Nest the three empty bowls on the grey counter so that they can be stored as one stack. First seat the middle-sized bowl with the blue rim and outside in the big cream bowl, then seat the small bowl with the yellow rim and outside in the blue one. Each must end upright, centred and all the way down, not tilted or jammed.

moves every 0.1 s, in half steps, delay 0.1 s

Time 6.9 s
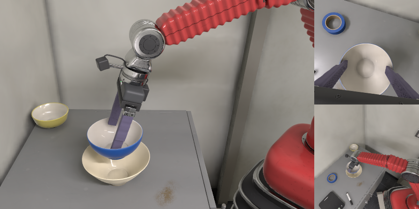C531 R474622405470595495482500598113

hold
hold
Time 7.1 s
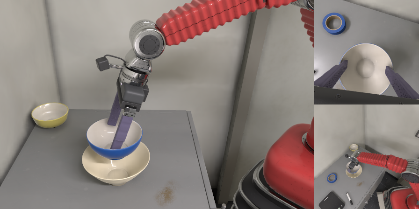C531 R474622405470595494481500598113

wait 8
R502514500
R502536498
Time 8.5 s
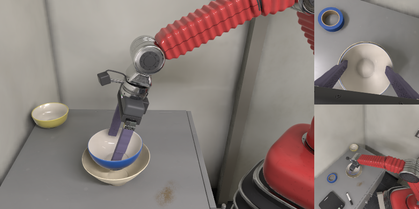C531 R474633405470595494481500598113

R500528500
R500516500
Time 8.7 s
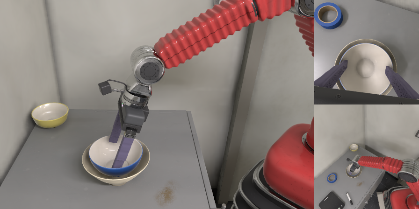C531 R474638405469595494481500598113

R500510500
R502510498
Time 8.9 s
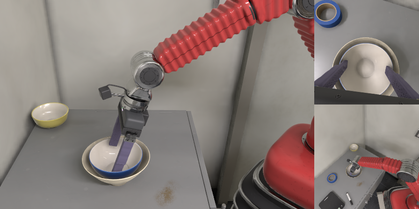C531 R474640405469595494481500598113

hold
hold
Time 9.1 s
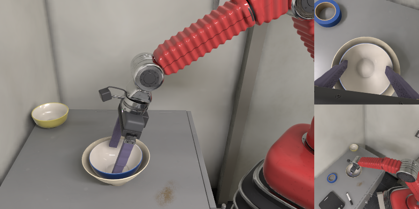C531 R474642405469595494481500598113

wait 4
R502502498500500498490
R502502498500500498490
R502502498500500498490
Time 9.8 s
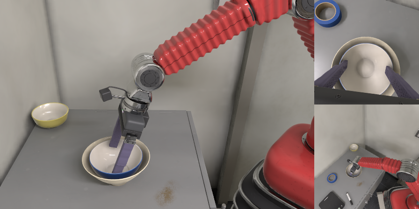C531 R474642405469595494481500598113

R500502500500500500490
R500500500500500500490
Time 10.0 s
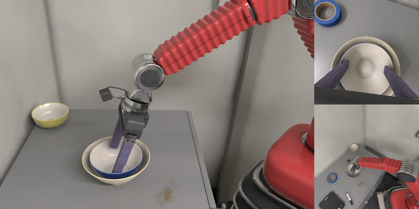C531 R474642405469595494481500598103

hold
hold
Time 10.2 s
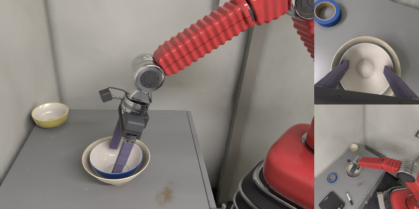C531 R474642405469595494481500598100

hold
R502492500500500500473
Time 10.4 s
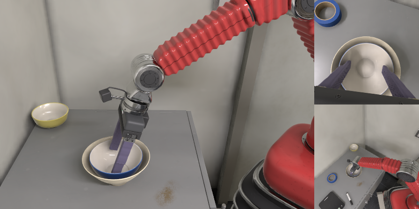C531 R474642405469595494481500598093

R504470501
R502446502
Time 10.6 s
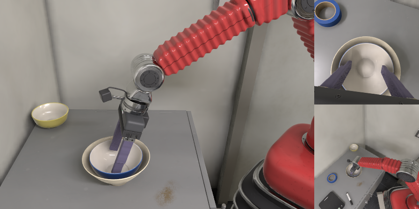C531 R474642405469595494481500598088

R496428511500502502500
R482430527501504504500
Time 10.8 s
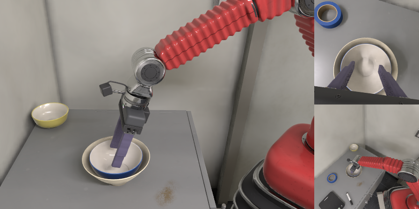C531 R475636405469595494481500598066

R455458552500506510500
R430490572499510514500
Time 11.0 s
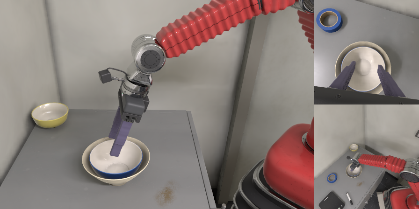C531 R474630407468595494482500598066

R421506580499512516500
R420508582501510516500
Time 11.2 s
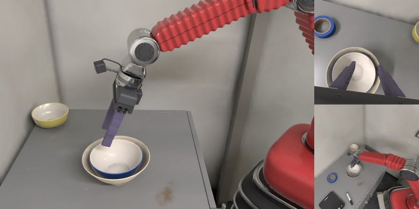C531 R465627415463593495486499599066

R420508584501510516500
R420510582501512516500
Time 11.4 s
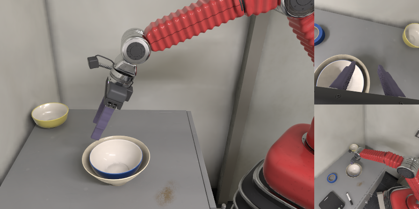C531 R459628422459591496489499599066

R421508580501512516500
R421508580501512516500
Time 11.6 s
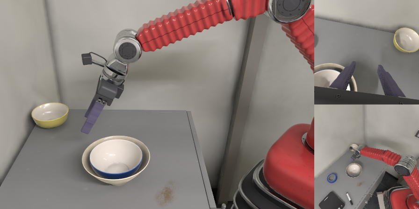C531 R448630433453588499494499600066

R420508584500512518500
R420508582500512518500
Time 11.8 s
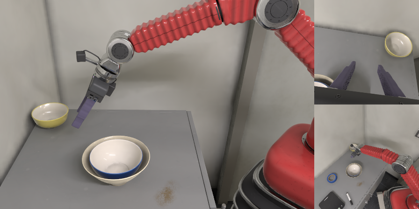C531 R439631441448585501499498600066

R420508582500512518500
R420508582501512516500
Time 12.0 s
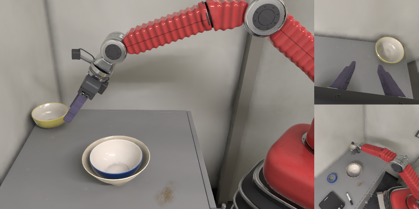C531 R430632450443582503503499600066

R420508582501510516500
R425506577501510516500
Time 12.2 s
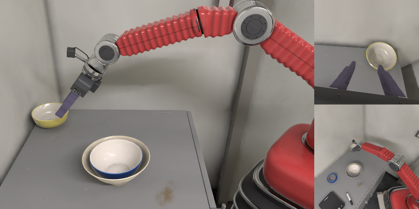C531 R422633459439579505508499600066

R438506563501510515500
R456504544502506513500
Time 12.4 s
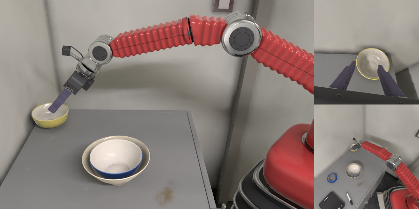C531 R413634467435576507511500599066

R477500522
hold
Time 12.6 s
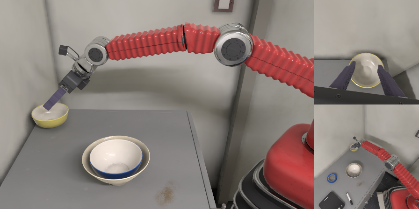C531 R409635471433574509513500599066

hold
hold
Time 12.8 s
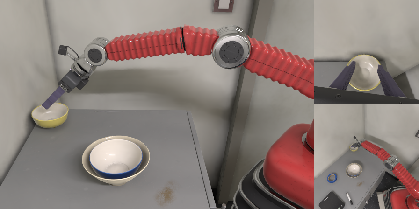C531 R407635473432572510514500599066

hold
R496512501
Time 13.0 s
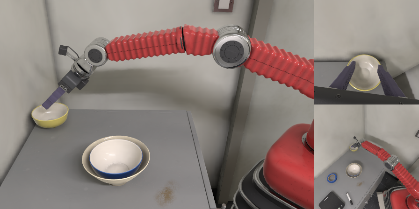C531 R407635473431572510514500599066

R489528502500502500500
R487546502
